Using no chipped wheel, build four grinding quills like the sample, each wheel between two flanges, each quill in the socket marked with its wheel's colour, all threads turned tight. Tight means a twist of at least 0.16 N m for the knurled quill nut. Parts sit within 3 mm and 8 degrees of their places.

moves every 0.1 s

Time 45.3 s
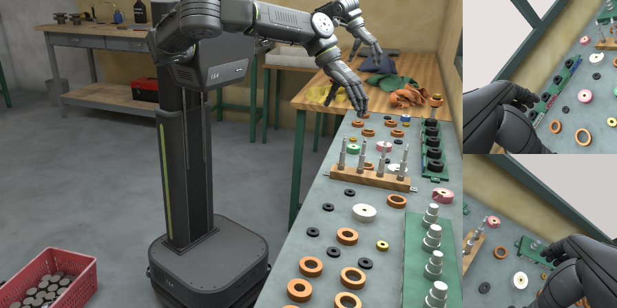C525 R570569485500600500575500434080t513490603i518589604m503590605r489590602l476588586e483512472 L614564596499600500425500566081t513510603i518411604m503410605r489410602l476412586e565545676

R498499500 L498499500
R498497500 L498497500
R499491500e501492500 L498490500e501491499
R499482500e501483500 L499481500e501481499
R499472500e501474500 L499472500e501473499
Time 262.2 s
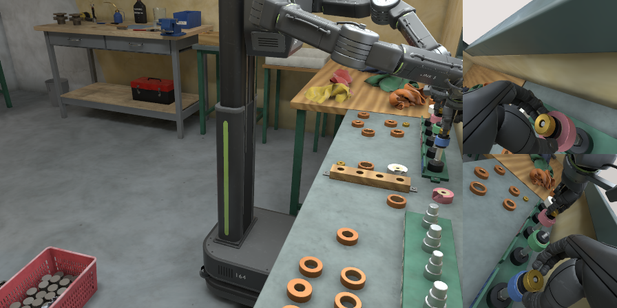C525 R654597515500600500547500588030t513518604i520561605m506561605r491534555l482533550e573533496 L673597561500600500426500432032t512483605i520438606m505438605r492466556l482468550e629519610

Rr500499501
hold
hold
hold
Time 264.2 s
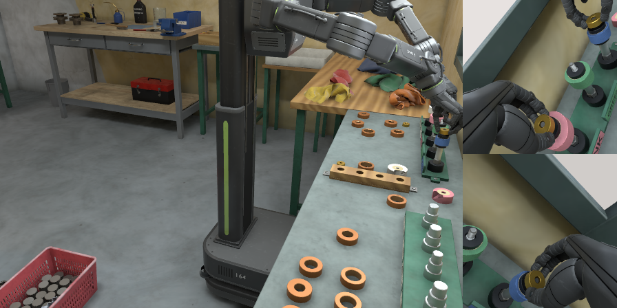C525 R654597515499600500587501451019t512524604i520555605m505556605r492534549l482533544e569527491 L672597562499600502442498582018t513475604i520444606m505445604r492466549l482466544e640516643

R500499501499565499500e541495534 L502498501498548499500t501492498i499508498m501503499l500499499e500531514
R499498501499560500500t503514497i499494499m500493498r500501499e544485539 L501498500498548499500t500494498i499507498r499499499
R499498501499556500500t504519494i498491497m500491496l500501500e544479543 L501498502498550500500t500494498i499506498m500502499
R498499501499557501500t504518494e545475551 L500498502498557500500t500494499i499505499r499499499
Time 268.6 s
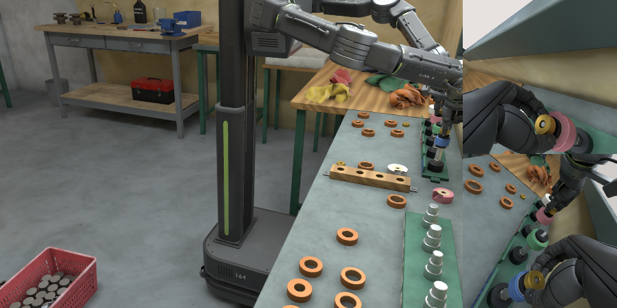C525 R654597515499600499558501581019t512524604i520555605m505556605r491534555l482533549e572533495 L673597561500600500417500444021t513477605i520442605m505445605r492466555l482467550e630518611

R499499502499555499500t504530487i498485495m499486494 L499498501499559500500t503470486i498514495m500512494
R499498503500558499500t504527489i498485495l501500498e486481485 L498498501499564500500t503473488r500500497l501500498e525504560
R498499503501557498500t503524491i498486496m500488496r500500498l501500498e494470492 L498497501499564500500t502476491m499511496l501500498e524512563
R498499504502557498500t503521492i498487496m501489496r500500498e499484497 L500497501499565500500t501478492i499515496m499511496r500500498
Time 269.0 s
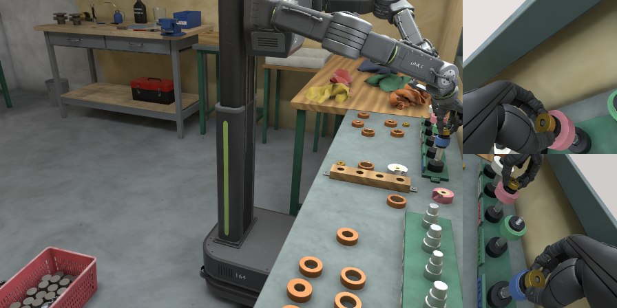C525 R654597515498600498595503533017t512525604i520555605m504555605r491534552l483533547e566526489 L673597561499600501400499508018t514474604i519442605m505445604r492466552l483467547e637517627

R499499504501560498500t503518494i498490497m501491497r500500498l500500498 L500497501499567499500t501480492i499514496m499510496r500500498l500500498
R500498502501564498500t503514496i498493498m500493498r500500498l500500498 L499498502499568500500t500482493i499511497m500508497r500500498l500500498
R501498501500568497500t503510497i498495498m500495498r500500498 L498498502499567500500t500485495i499509498m501506498r500500498
R501498500499569497500t503507498i499496499m500496499r500501498l500501498e526515521 L499497502498560500500t500488496i499507498m501505498r500500498l500500498e503500519
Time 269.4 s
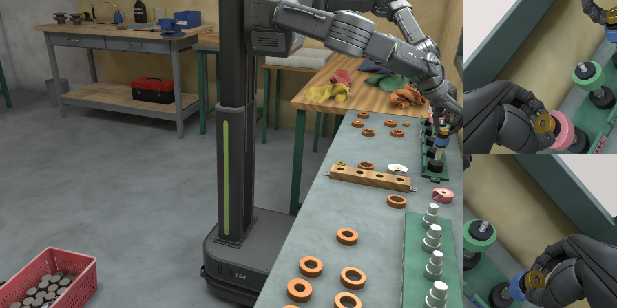C525 R654597515498600500594502466019t512524604i520555605m505555605r492534550l482533545e568526490 L672597562499600502431497572018t513475604i520443605m505445604r492466550l482467545e640517641

R501499500499569498500t503506499i499497499m500497499r500501498e536506529 L501497501497553499500m501504499r500500498
R500498501499565499500t503509498i499495499m500496499e541494535 L501497500497549499500t500490497r500499498l500499498e501534515
R499498501499560499500t503514496i499493498m500494498r500501499l500501499e544485539 L501497500498548499500t500489497i499508498
R498498501498556500500t503515495m500493497r500501499e543480543 L501498501499551500500t500485496i499510498m500507498
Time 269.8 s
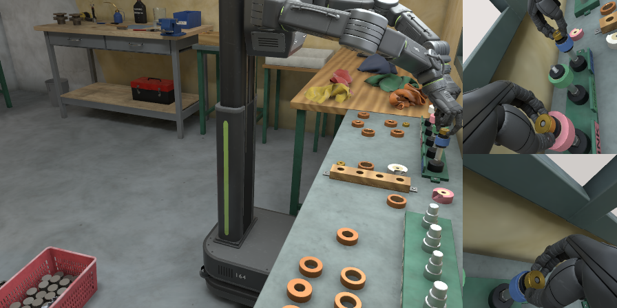C525 R654597515500600501551501414019t512524604i520555605m505555605r492535548l482534543e578525499 L673597561500600502478498597019t513475604i520443605m505445605r492465548l482466543e640523646

R498499501498558501500t503516496i499492498e545475553 L500498502499558500500t500485495r499499499l500499499
R498499500499559501500t503515496r500501499l500501500e545474561 L499498501498561500500t500484495
R499497500499546500500i499491498m500492498e534480551 L496498500497548501500t500486496i499508498m500506498
L496498500497529501500t500489496i499507498m500505498r500499499
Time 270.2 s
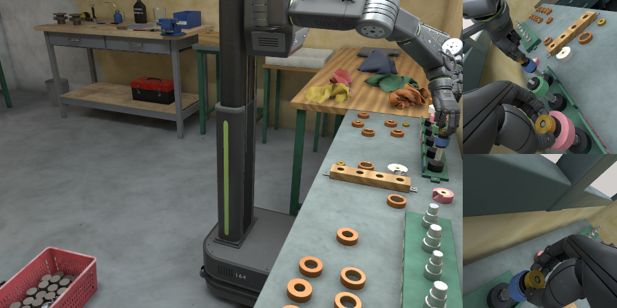C525 R654597515500600500498500400018t512524604i520555605m505555605r492536547l482535543e591517514 L674597562500600501535499594019t513475604i520443605m505445605r491465547l482465543e638534638

Lt500491498i499506499m500504499
Rt503513496i498493498m499493498 Lt500492498i499505499m500503499
Rt503511497i498494498m499495498
Rt503509498i498495499 Lt500492498
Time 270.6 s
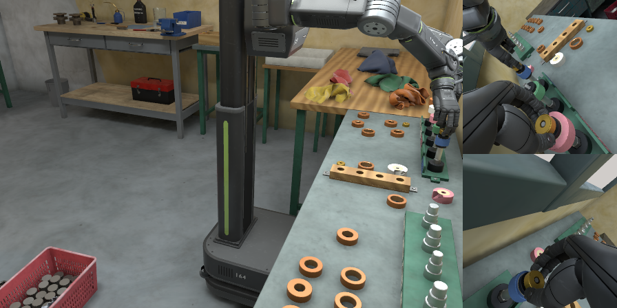C525 R654597515500600500492500400019t513524604i520555605m505555605r492536547l482535543e593516518 L673597561500600500541500591020t513476605i520443606m505445605r492464547l482465542e637535635

Rt502506499i499497499m500497499 Lt500494499i499504499m500502499
R499499501500499500500t500502500i500499500m500499500 Lt500498500i500501500m500501500
R499499501500496500500t499500500i501500500m501500500 L498498501500496500500t500501500i500499500m500499500
R499499501500484500500t500499500i500501500m500501500 L498498501500484500500t500501500i500499500
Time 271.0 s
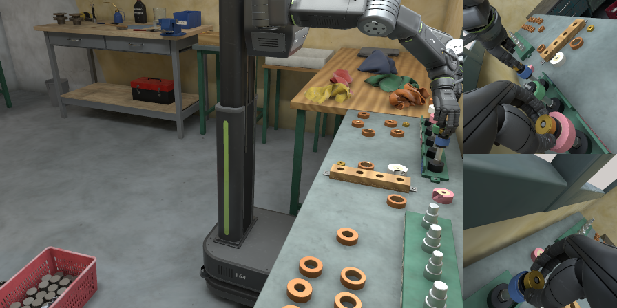C525 R654597515500600500494500400021t512522605i520556606m505556606r492536547l482535543e593516518 L673597561500600500539500592022t513478605i520442606m505444605r492464547l482465542e637535635

R498499501500469500500t500498500i500502500m500502500 L498498501500470500500t500502500i500498500m500498500
R498499501500453500500t500498500i500502500m500503500 L498499501500456499500t500502500i500497500m500497500
R497500501500442500500t500495500i500505500m500506500r500499501l500500501e474491462 L498499500500446499500t500505500i500496500m500495500r500501501l500500501
R497499501500437500500t500496500r500499504l500500502e465505453 L497499500499444500500i500498500l500501503
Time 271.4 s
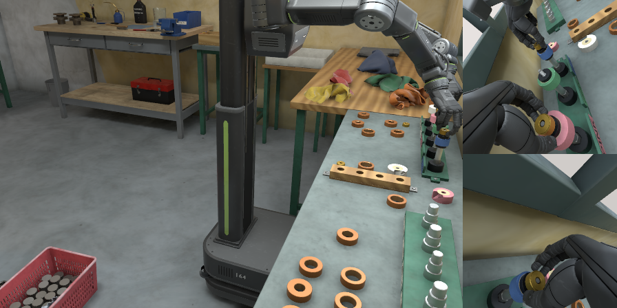C525 R654597515500600499542499409028t512519605i520560606m505560606r492535548l481535543e588512510 L674597562501600502493498600029t512481605i520439606m505440605r492464547l482465543e639531645

R498499501501436500500m500503500r500499503l500498504e461512453 L495498499498446501500r500502505l500502505e504462505
R498499500501435500500t500499500r500499506l501497504e458515455 L495499500498446501500r500501504l500501503e502478499
R499499499500433500500r500499504l501498504 L496499499498442501500e500496494
R498498500500432499500r500499504l501500503e467509472 L499498499498437500500r500499503l501500501e498506488
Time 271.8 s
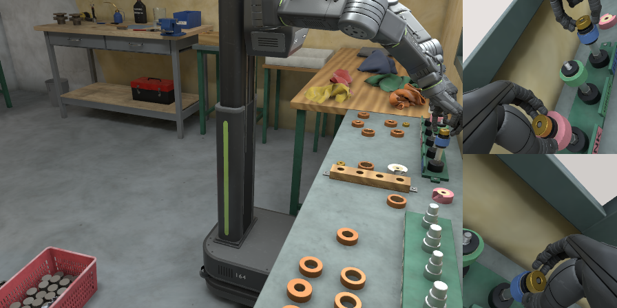C525 R654597515498600500591501459032t512517605i520562606m505562606r492534554l482532548e576515496 L672598562498600502438497578032t512483605i520438606m505438605r492466551l481467546e640522646

R498499500500434499500l500500501e476505481 L501497499498433498500
R498498499501440499500l500500501 L502496499499431498500r500500503
R500498498501448498500r500500501l500500501e491511493 L501497499499431498500l500500501
R503497498501452497500e489531493 L499499500500434499500l500500501e488502448
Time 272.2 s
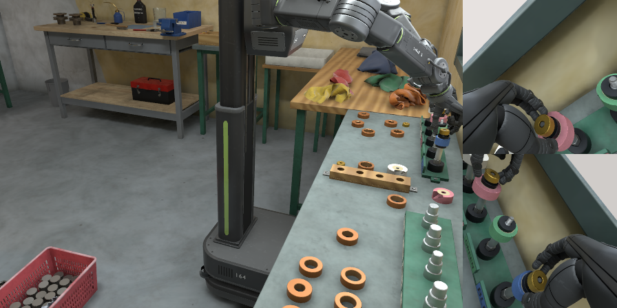C525 R653597515498600499598503522032t512517605i520562606m505562606r492534555l482533550e570515491 L673597561499600500402499517032t512483605i520438606m505438605r492466554l482467548e639525638

R503497499501452498500e490551497 L499500501501439499500l500500501e485491443
R500498499501448499500 L498500501502442499500r500501501l500500501e480486438
R498499499501440499500 L498499502502441500500l500500501e474487435
R497499501502437499500 L498499502502440500500l500500501e465490432
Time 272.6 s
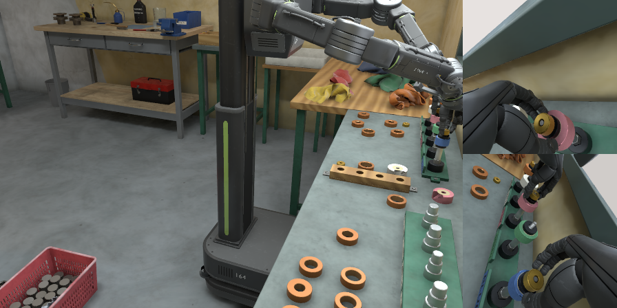C525 R654597514498600498570503571032t512517605i520562606m505562606r492534556l482533550e568529491 L673598562499600500411499455032t512483605i520438606m505438605r492466555l482467549e634522621

R498498504502451498500 L499497501501454500500e469494445
hold
R498499504501487499500
R499498502
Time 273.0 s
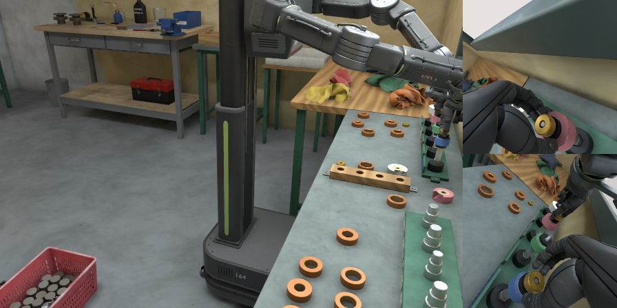C525 R654597515500600500543500590032t512517605i520562606m505562606r492534556l482533550e574534497 L673597561500600500429500429032t512483605i520438606m505438605r492467555l482467549e628520607

L498498501
hold
hold
hold
hold
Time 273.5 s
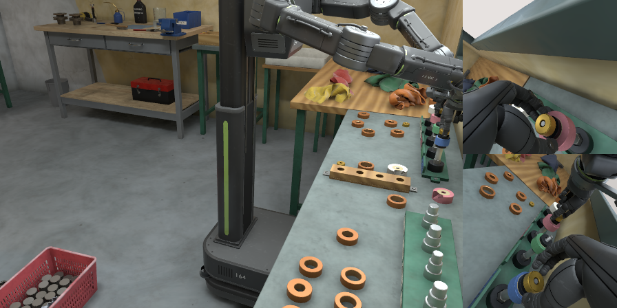C525 R654597515500600500542500591032t512517605i520562606m505562606r492534556l482533550e575535497 L673597561499600500429500429032t512483605i520438606m505438605r492467555l482467549e627520607

hold
L500500503
hold
hold
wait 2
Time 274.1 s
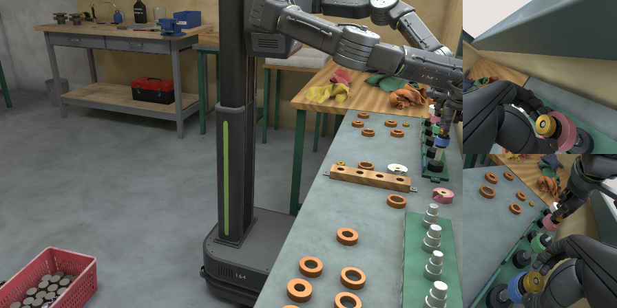C525 R654597515500600500542500591032t512517605i520562606m505562606r492534556l482533550e575535497 L673597562499600500429500429032t512483605i520438606m505438605r492467555l482467549e627520607

Rt500506500i500494500m500494500 L499499501t500494500i500507500m500505500
R499499501499501500500 L499499501499500499500
Ri500494500m500494500 Lt500494500m500505500
R499499502500504500500t500505499i499497499m500497499 L499499501499503499500t500496499i499503499m500501499
